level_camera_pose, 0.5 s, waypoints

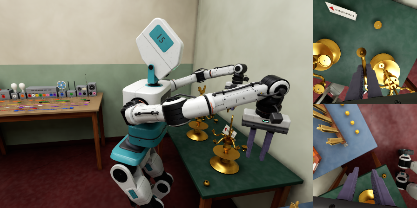R 362 385 543, 3 100 7, -90 -1 43, 32. L 504 419 1105, -8 100 -5, 60 1 -80, 9. Base. Camera 741, 1 34 94, 100 -2 0
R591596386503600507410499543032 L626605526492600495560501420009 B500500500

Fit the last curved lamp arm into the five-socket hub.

L630612499491600500498500400000
